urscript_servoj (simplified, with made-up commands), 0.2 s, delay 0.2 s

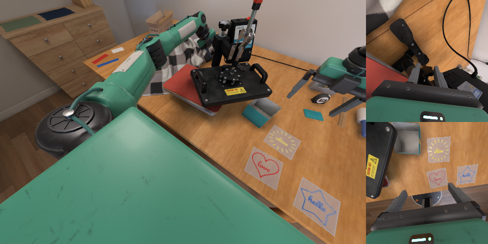R joints 99 32 -82 99 -80 101 -111, 567 -109 338, 0 0 -100, 0 -100 0, 110. L joints 80 33 -67 32 99 -69 42, 870 403 200, 41 -43 -81, 63 -51 59, 35. Torso joints 614. Camera 110 45 631, 42 34 -84, 63 -78 0
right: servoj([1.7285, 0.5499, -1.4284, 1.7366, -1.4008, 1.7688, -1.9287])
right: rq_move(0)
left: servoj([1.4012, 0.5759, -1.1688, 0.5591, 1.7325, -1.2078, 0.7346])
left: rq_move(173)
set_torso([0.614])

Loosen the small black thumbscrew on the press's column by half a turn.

right: servoj([1.7278, 0.5507, -1.4285, 1.7363, -1.4012, 1.7681, -1.9295])
left: servoj([1.4069, 0.5703, -1.1757, 0.5580, 1.7228, -1.2066, 0.7401])
left: rq_move(138)
